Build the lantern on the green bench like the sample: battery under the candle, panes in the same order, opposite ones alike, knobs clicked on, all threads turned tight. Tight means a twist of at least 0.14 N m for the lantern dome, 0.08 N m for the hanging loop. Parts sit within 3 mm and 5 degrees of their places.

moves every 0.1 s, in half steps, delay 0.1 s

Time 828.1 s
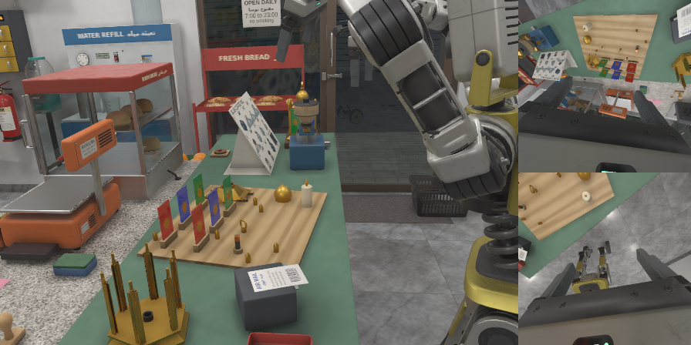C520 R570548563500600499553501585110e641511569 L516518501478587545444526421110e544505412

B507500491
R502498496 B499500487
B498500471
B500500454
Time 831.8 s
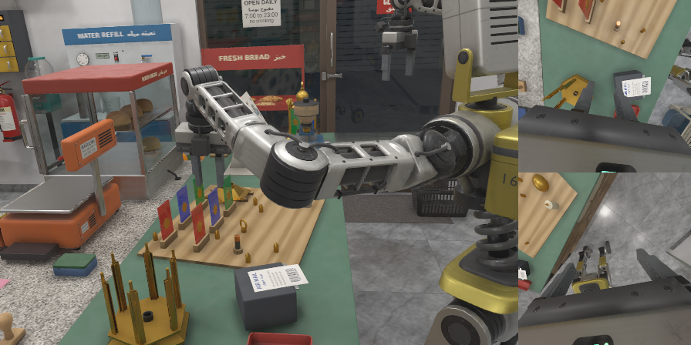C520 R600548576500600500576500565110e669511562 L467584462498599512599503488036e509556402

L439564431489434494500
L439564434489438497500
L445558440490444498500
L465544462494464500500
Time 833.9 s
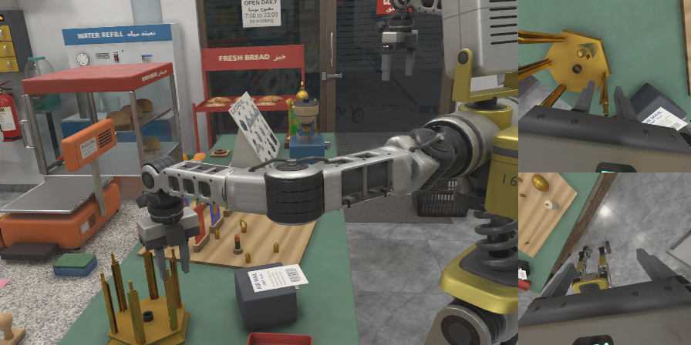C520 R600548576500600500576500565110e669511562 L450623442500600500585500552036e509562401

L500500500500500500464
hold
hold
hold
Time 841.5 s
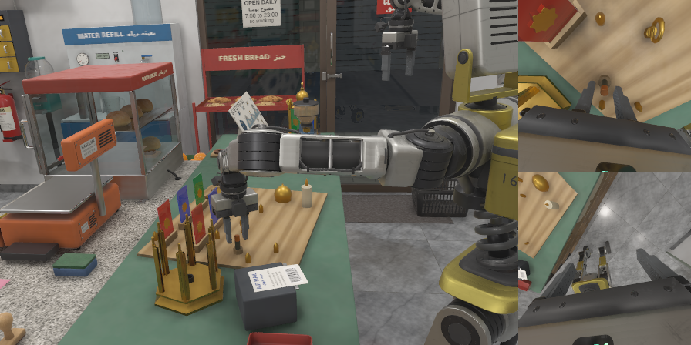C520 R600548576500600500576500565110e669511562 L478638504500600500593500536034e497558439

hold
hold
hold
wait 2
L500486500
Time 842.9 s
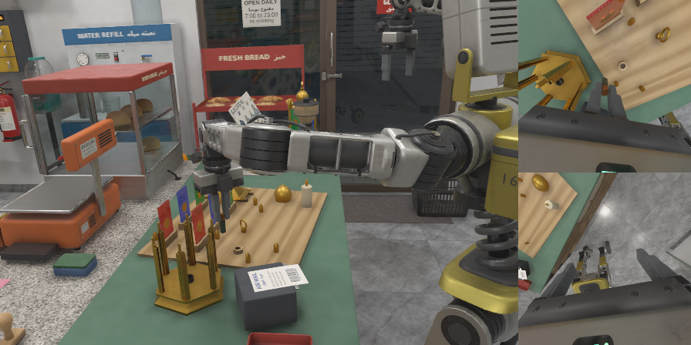C520 R600548576500600500576500565110e669511562 L469614491500600500586500551013e500552426

L456436437500476500500
L455478436497476500500
L453524437497476500500
L461566446500478500500
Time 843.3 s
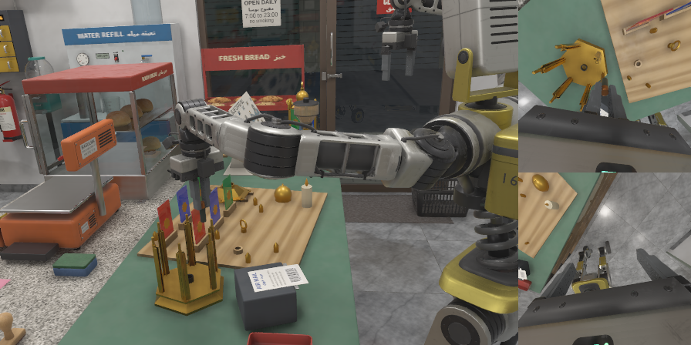C520 R601548576500600500576500565110e669511562 L460602477500600501575500566013e502551418

L469588458500482500500
L476592468499488501500
L481580474500490503500
L489556483501494501500
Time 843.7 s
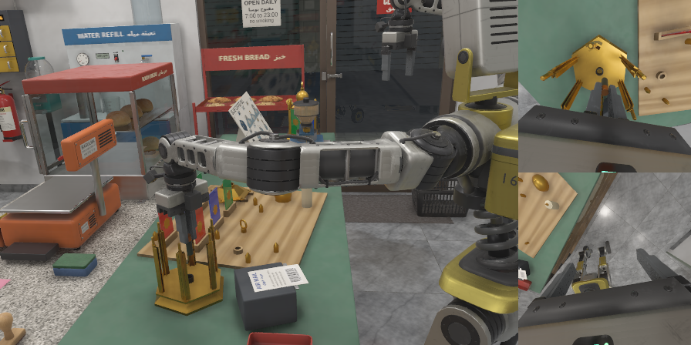C520 R600548576500600500576500565110e669511562 L453619467500600500565500576013e502557415

L496532493
hold
L501502501
hold
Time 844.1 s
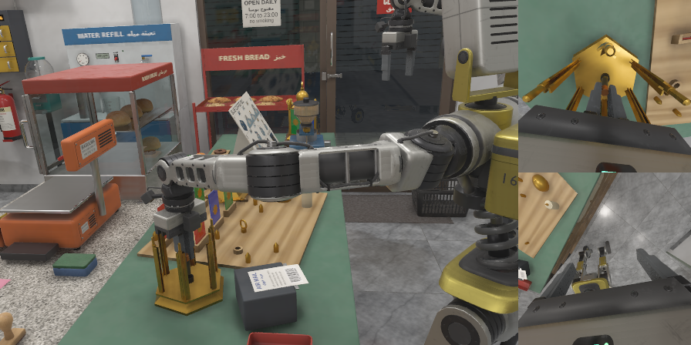C520 R600548576500600500576500565110e669511562 L451628465500600500563500577013e502559415

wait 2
L500502500
L500506500
L501508501
L501508501
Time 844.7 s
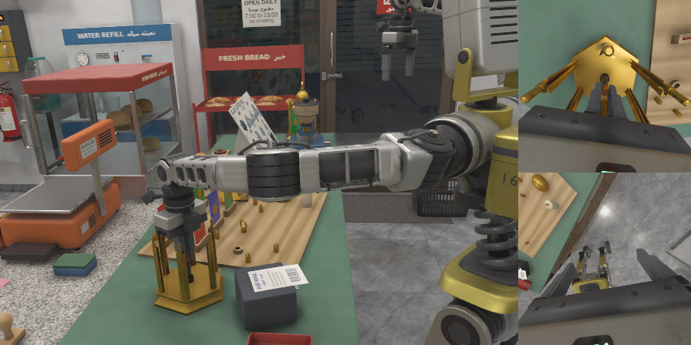C520 R600548576500600500576500565110e669511562 L452628465500600500563500577013e502559415

L501510501
L500510500
L500508500
L500510500
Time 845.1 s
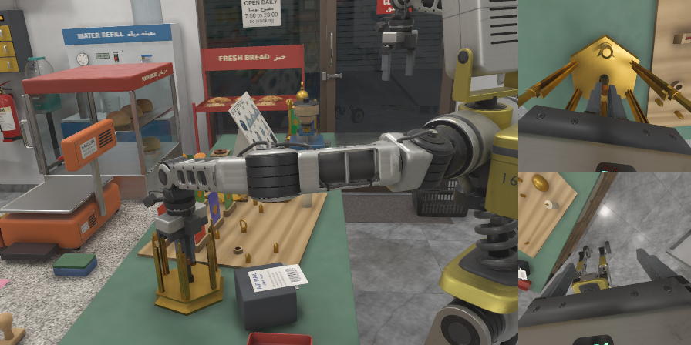C520 R600548576500600500576500565110e669511562 L452630465500600500563500577013e502560415

L500510500
L500510500
L500508500
L500508500
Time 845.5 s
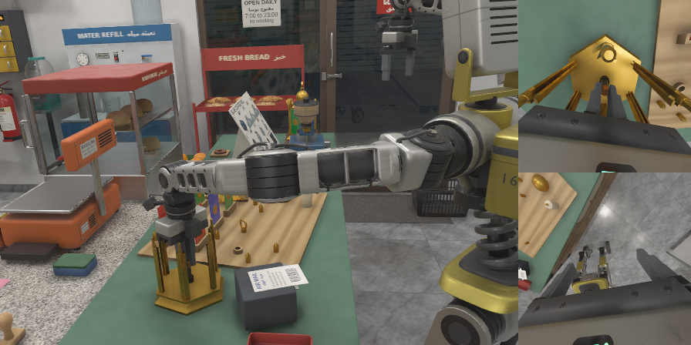C520 R600548576500600500576500565110e669511562 L452632465500600500563500577013e501560416

L500508500
hold
L499502501
L500502500
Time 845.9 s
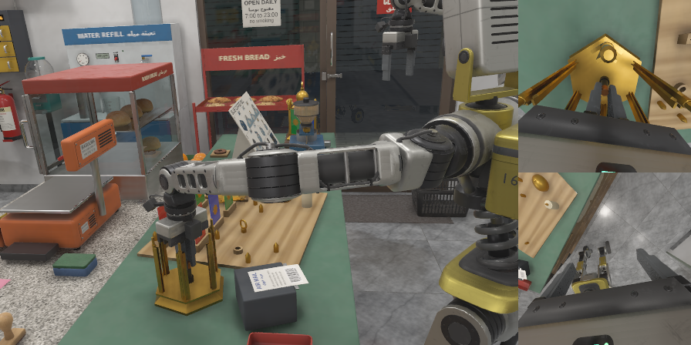C520 R601548576500600500576500565110e669511562 L452633465500600500563500577013e501560416

hold
hold
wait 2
L500502500500500500514
hold
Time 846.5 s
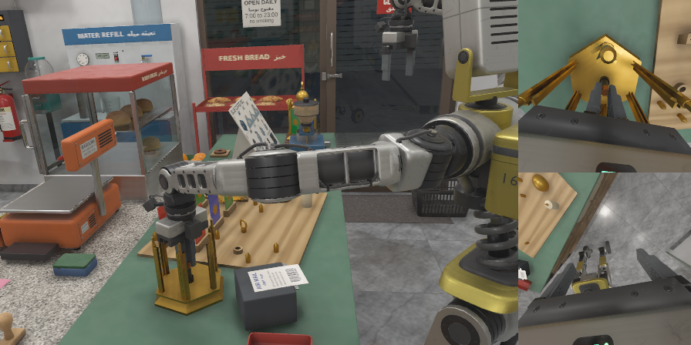C520 R601548576500600500576500565110e669511562 L452633465500600500563500577013e501560416

hold
hold
L500498500
L500486500
L500470500
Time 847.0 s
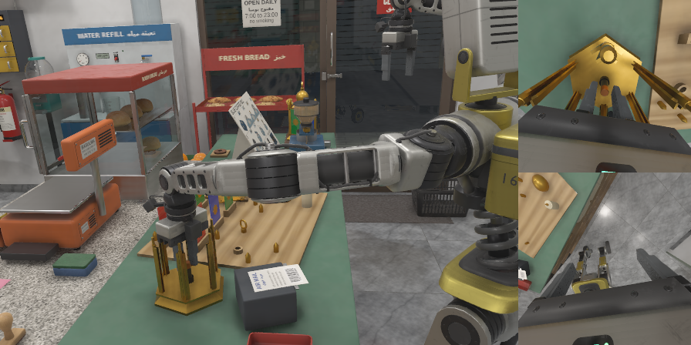C520 R600548576500600500576500565110e669511562 L452633465500600500563500577027e501561416

L503446503
L504422504499500499529
L508404509499502499500
L512398516500504500500
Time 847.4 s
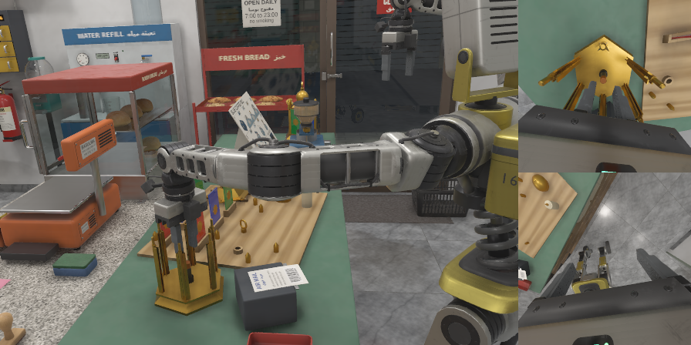C520 R600548576500600500576500565110e669511562 L452621466500600500563500577031e502558414

L527420535500508500500
L544454560500514500500
L557486578499520499500e494478529
L564504585499522499500
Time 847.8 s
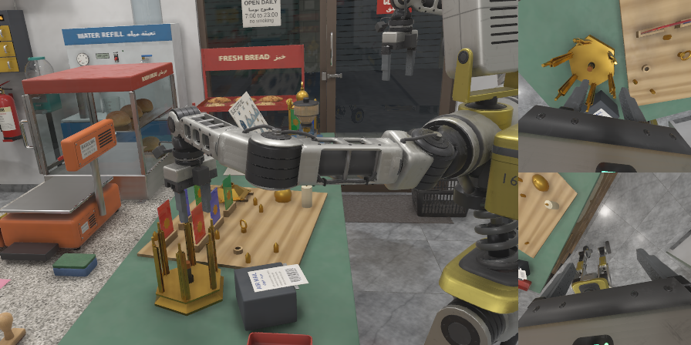C520 R600548576500600500576500565110e669511562 L460604476500600500570500572056e502554416

L567512588500522500500
L568514589500522500500
L568514589501522499500
L568512589501522499500
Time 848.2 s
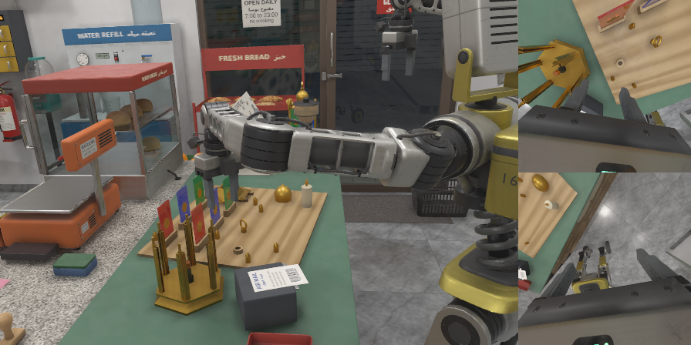C520 R600548576500600500576500565110e669511562 L474607495500600499581501559056e500551426

L568512589500522500500e497484571
L568512589500522500500e501482578
L567512588501522499500
L565512589501522499500
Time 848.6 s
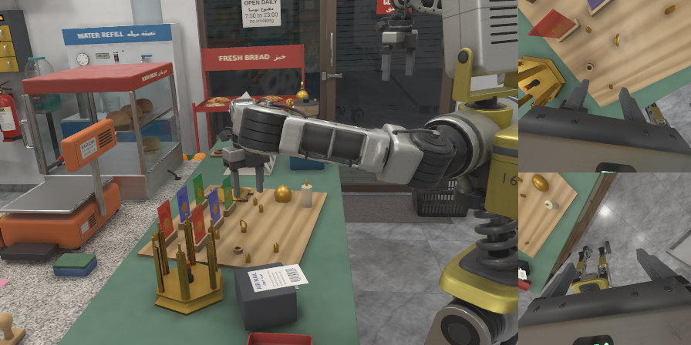C520 R600548576500600500576500565110e669511562 L489609515500600499590500545056e499548442

L565512589500522500500
L568512589501522501500
L568512589503522500500
L567512588501522499500
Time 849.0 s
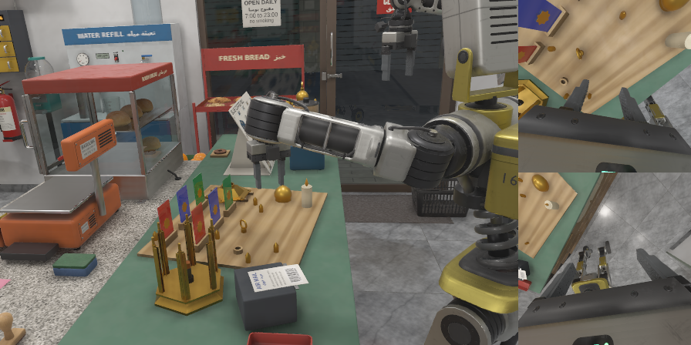C520 R600548576500600500576500565110e669511562 L504612534500600500596500529056e502548460

L567512588500522500500
L567512591500522500500e550506590
L568512589500522500500
L567512588501520501500
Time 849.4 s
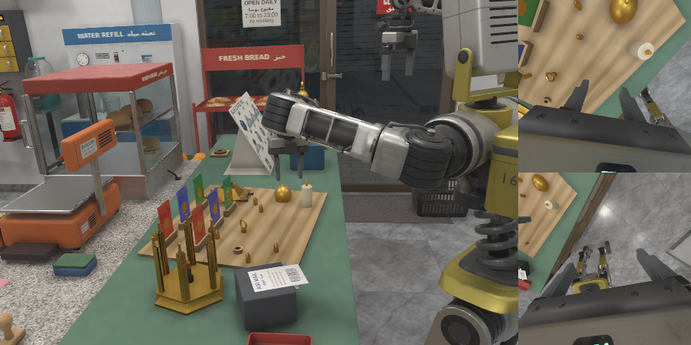C520 R600548576500600500576500565110e669511562 L518615554500600499599500513056e510550480

L560514580503520500500
L552516572503518500500
L533520545500512500500
L515520519
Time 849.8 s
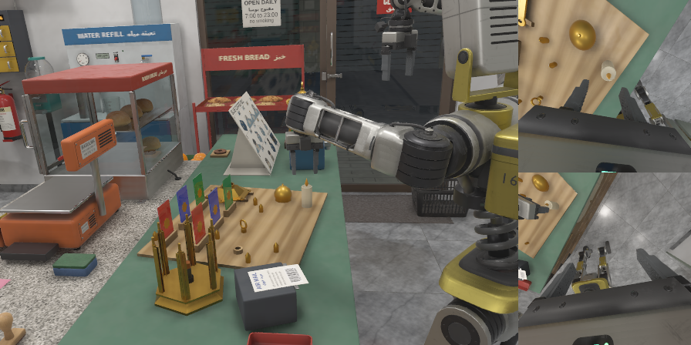C520 R600548576500600500576500565110e669511562 L530617569500600500600500500056e524555498

L500514503
L497506500
hold
hold
hold
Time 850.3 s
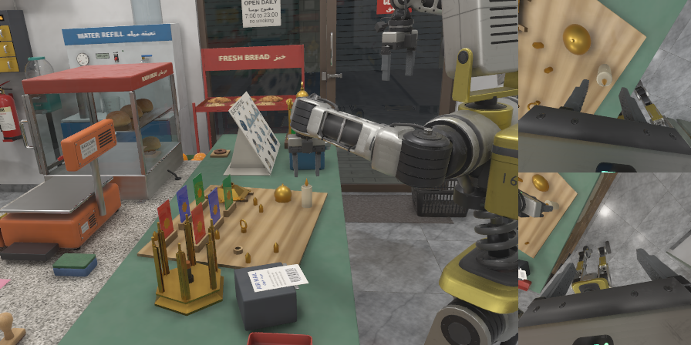C520 R600548576500600500576500565110e669511562 L532620572500600500600500498056e527557500

L499510501
L499520501
L500532503
L500536503
L500540500
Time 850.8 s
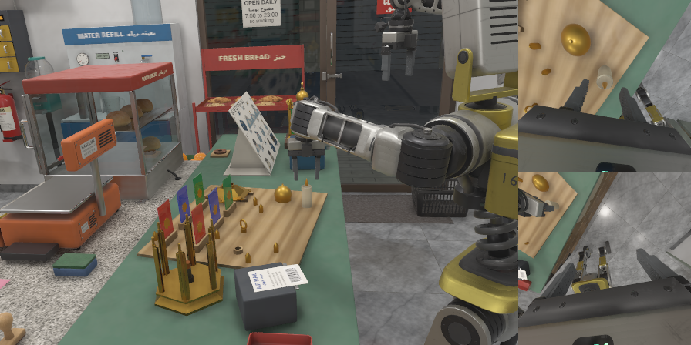C520 R600548576500600500576500565110e669511562 L531624572500600500600500498056e528559501

L499538499
L499532499
L500524500
L501514501
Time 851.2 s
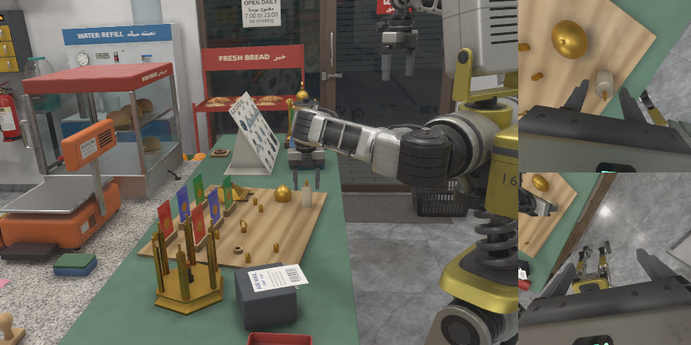C520 R600548576500600500576500565110e669511562 L531632572500600499600500498056e528564501

hold
hold
L500498500500500500464
hold
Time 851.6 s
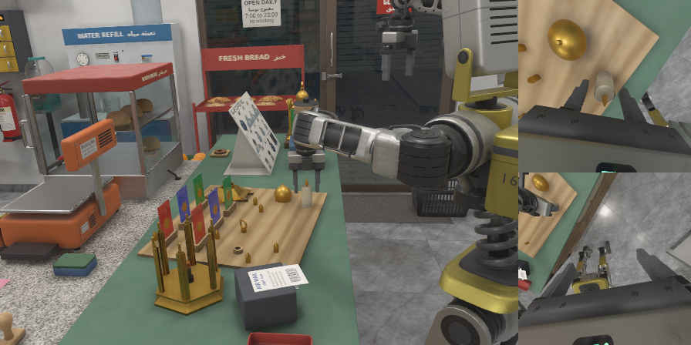C520 R600548576500600500576500565110e669511562 L532634572500600500600500498056e528565502

hold
hold
hold
hold
L496482496
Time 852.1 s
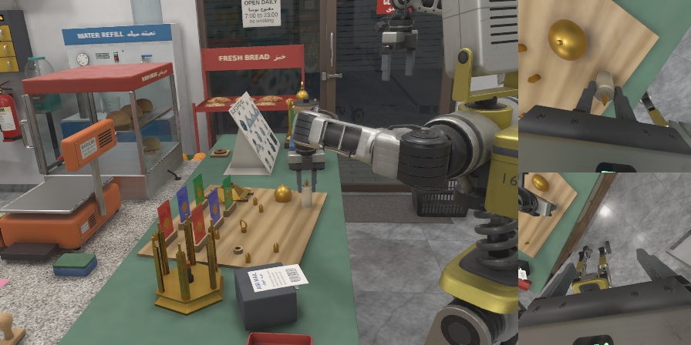C520 R600548576500600500576500565110e669511562 L531634572500600500600500498033e528565502

L491462487500498500500
L469454460500490500500
L448458431500482500500
L434462414500480500500
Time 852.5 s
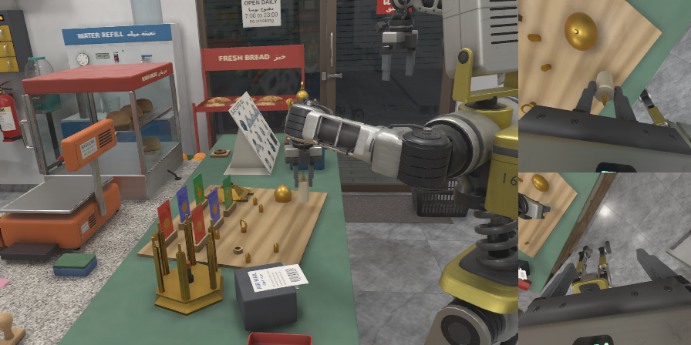C520 R601548576500600500576501565110e669511562 L527627566500600500600500503033e523560497

L433462409500480500500
L433462409499478499500e444464410
L432462411499478499500
L432462411499480499500
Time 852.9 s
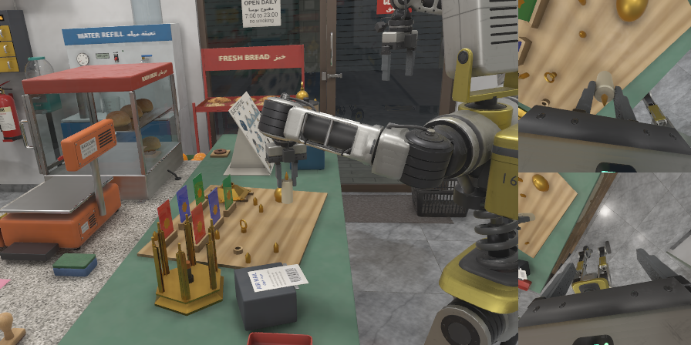C520 R600548576500600500576500565110e669511562 L513618547500600501598500518033e508552478

L432462411499480501500
L433462409499478501500
L435462411499478499500
L433464412499480499500
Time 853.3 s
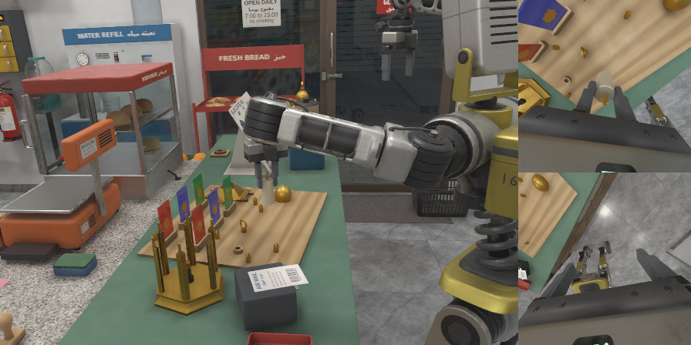C520 R600548576500600500576500565110e669511562 L498610527500600501594500534033e501547458

L433464412500480500500e494490419
L433462412499478501500
L433462412497478500500
L433462412499480499500
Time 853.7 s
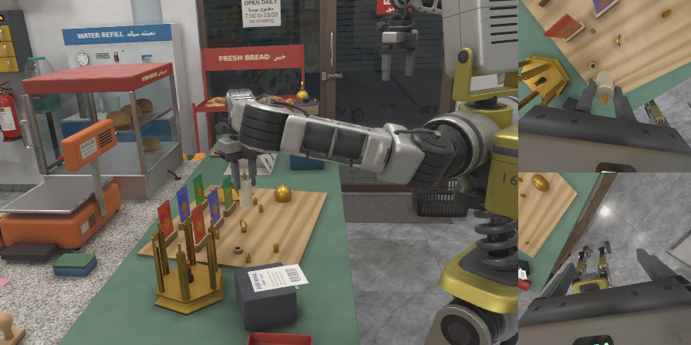C520 R600548576500600500576500565110e669511562 L484602508500600500588500548033e499546439

L433462412500480500500
L433464412499480501500
L433466412499480501500
L434480414500478500500
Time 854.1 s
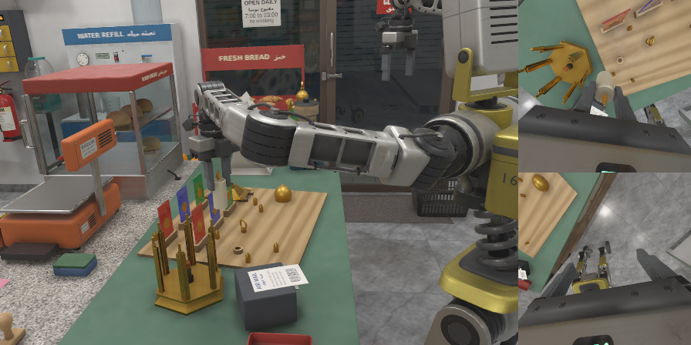C520 R600548576500600500576500565110e669511562 L469594488500600500579500561033e501548426

L436500415500480500500
L447538427499484501500e507516466
L457570444499486501500
L468586459500490500500
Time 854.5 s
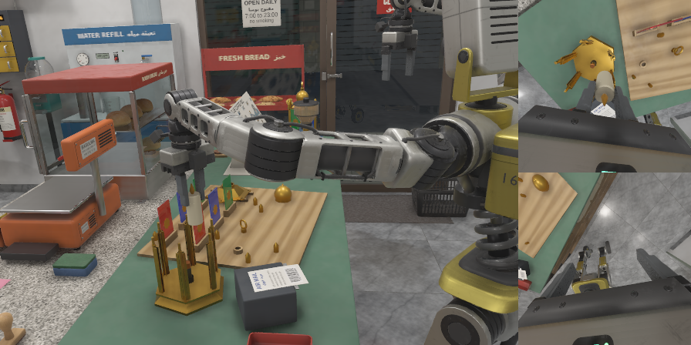C520 R600548576500600500576500565110e669511562 L456598471500600500570500572033e502551417

L475588466500492500500
L484566479
L493538493
L499516499
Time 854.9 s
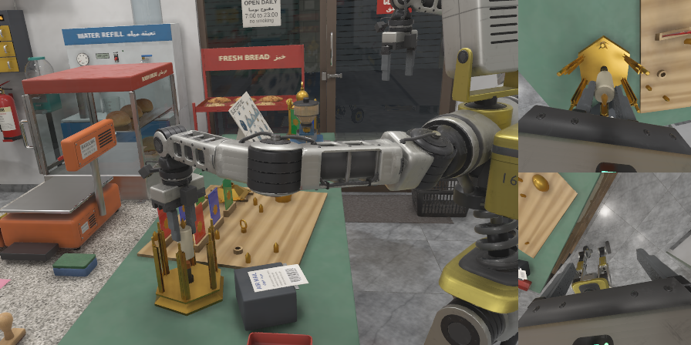C520 R600548576500600500576500565110e669511562 L452614465500600500566500575033e502556414

hold
hold
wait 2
L500508500
L500520500
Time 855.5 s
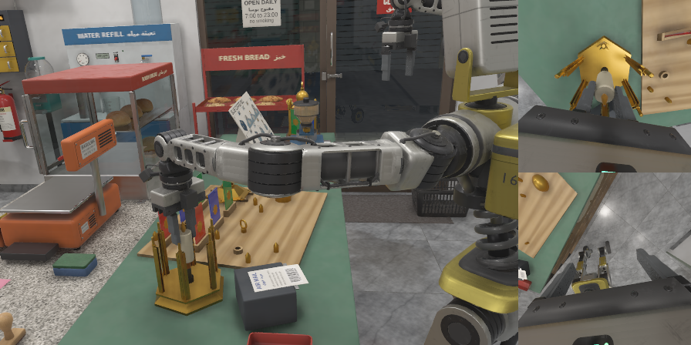C520 R600548576500600500576500565110e669511562 L452615465500600500566500575033e502557414

L500532500499500499500
L500536500
L500534500
L500528500
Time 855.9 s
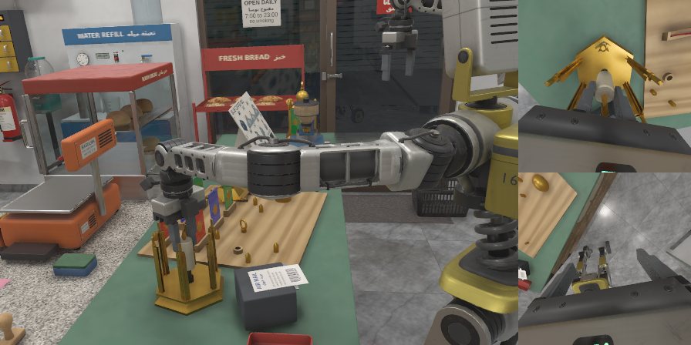C520 R600548576500600500576500565110e669511562 L452621465501600499566500575033e502558415

L500522500
L500516500
L501514499
L500514500
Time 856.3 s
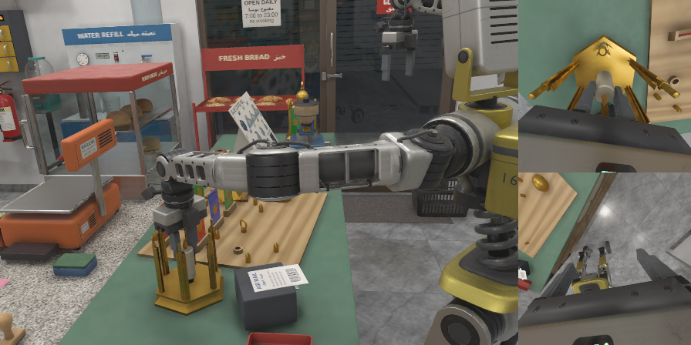C520 R600548576500600500576500565110e669511562 L452626465501600500566500575033e502559415

L500514500
L500512500
hold
hold
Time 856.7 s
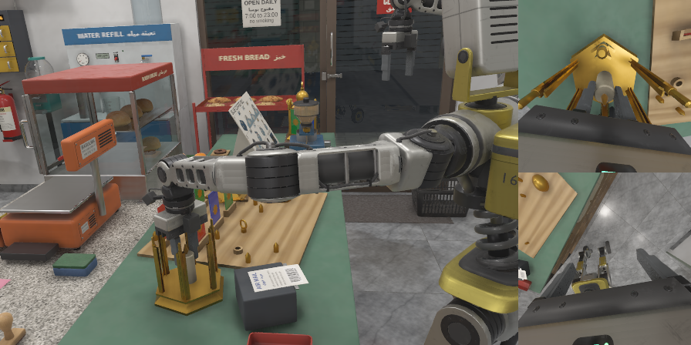C520 R600548576500600500576500565110e669511562 L452629465501600500566500575033e501560415

hold
L500500500500500500514
hold
hold
hold
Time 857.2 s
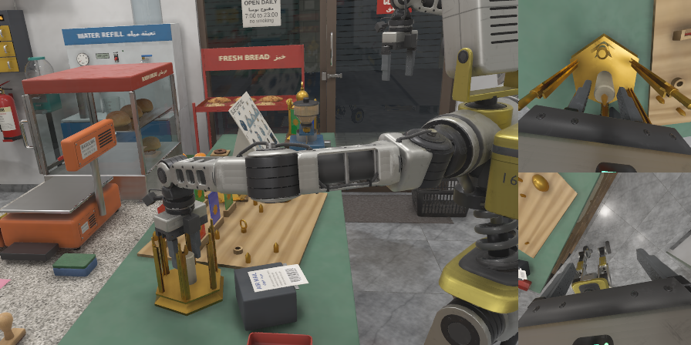C520 R600548576500600500576500565110e669511562 L452629465501600500566500575047e501560415

L500494500
L500480500
L500460503
L501442507500504500500
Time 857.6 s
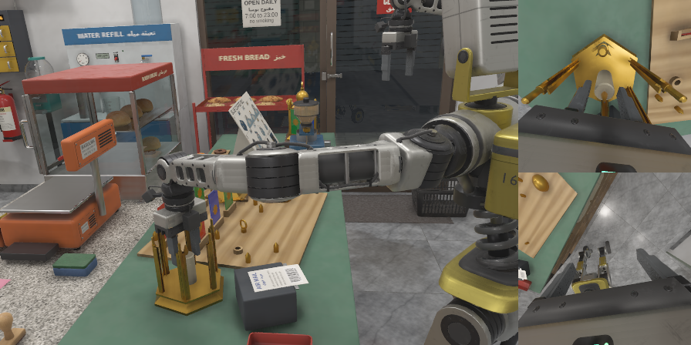C520 R600548576500600500576500565110e669511562 L452626465501600500566500575047e502560415

L502426520500512500481e498474513
L501416537500524500500
L500422557500538500500
L501442572500550500500
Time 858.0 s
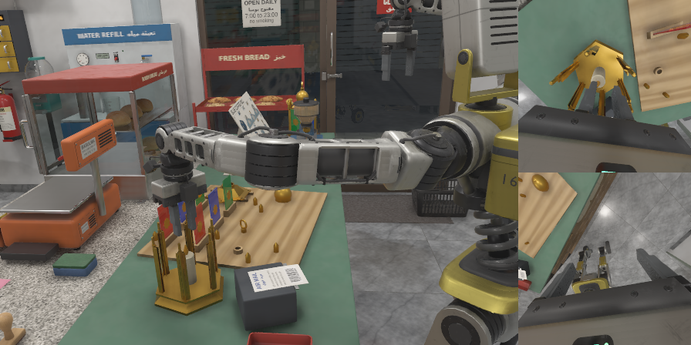C520 R600548576500600500576500565110e669511562 L452612470500600500573500568028e501555417

L502470585500558500500
L501494596500564500500
L501512602500568500500
L503520603500570500500
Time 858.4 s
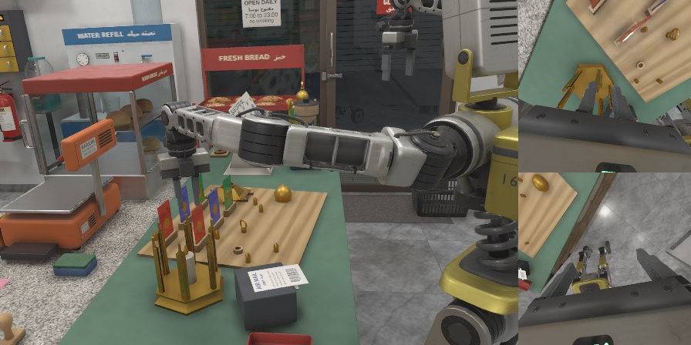C520 R600548576500600500576500565110e669511562 L452604490500600500597500526028e499551433

L503524598501568501500
L503526592501564501500
L501524572501548501500
L501524540500526500500
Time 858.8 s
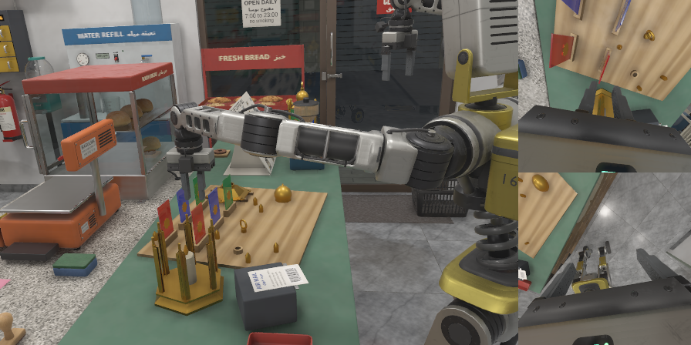C520 R600548576500600500576500565110e669511562 L453610511500600500597500477028e499553454

L500516511500510500500
L499506501
hold
L500500500
hold
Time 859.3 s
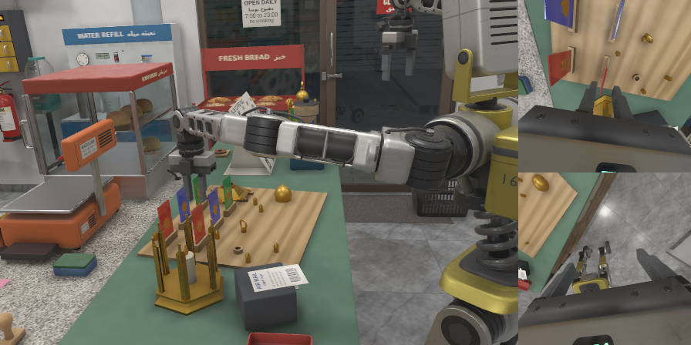C520 R600548576500600500576500565110e669511562 L453612514500600500595500470028e500555460

hold
hold
hold
L500512500
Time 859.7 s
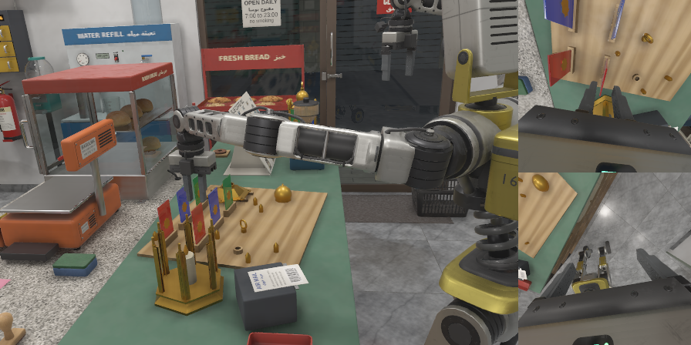C520 R600548576500600500576500565110e669511562 L453612514500600500595500470028e500555460

L500526500
L499536499
L499538499
L500536500
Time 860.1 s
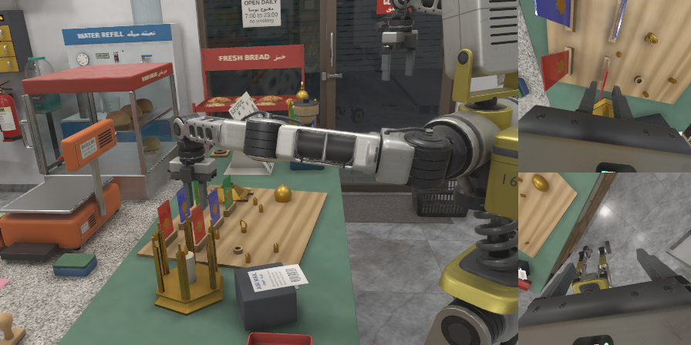C520 R600548576500600500576500565110e669511562 L453618514500600500595500470028e500558460

L500528500
L500516500
hold
hold
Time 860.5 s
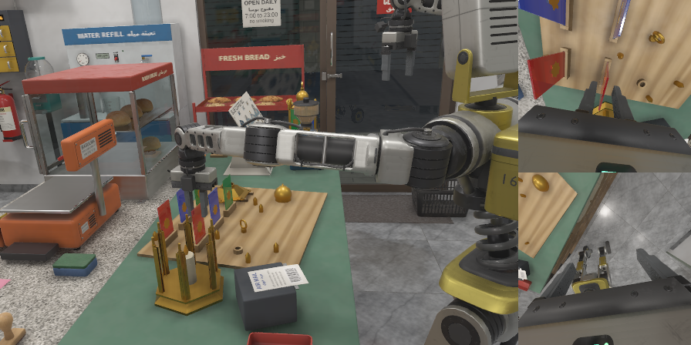C520 R600548576500600500576500565110e669511562 L453623514500600500595500470028e500560460

L500500500500500500472
hold
hold
hold
hold
